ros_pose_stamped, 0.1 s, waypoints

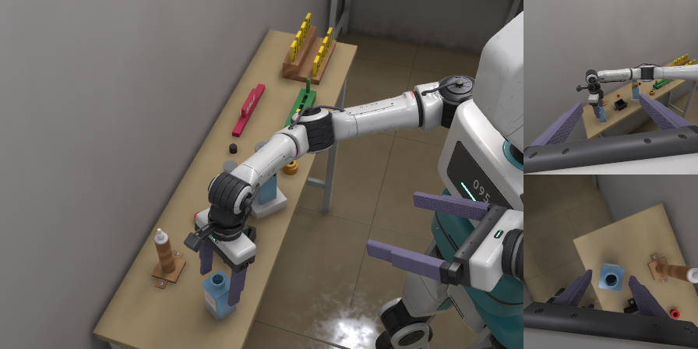R 621 -101 103, 16 7 -99, 39 -92 0, 84. L 356 64 411, 52 -76 -39, -85 -52 -11, 128. Camera 701 483 1088, -19 -64 -75, -95 30 -1
right_pose: {position: {x: 0.6210, y: -0.1014, z: 0.1032}, orientation: {x: -0.977, y: -0.196, z: -0.084, w: 0.017}}
right_gripper: {position: 0.0838}
left_pose: {position: {x: 0.3559, y: 0.0641, z: 0.4106}, orientation: {x: 0.711, y: -0.435, z: 0.503, w: 0.229}}
left_gripper: {position: 0.1280}

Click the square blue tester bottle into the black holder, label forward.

right_pose: {position: {x: 0.6262, y: -0.0996, z: 0.0729}, orientation: {x: -0.977, y: -0.197, z: -0.086, w: 0.018}}
left_pose: {position: {x: 0.3560, y: 0.0636, z: 0.4107}, orientation: {x: 0.713, y: -0.431, z: 0.505, w: 0.226}}
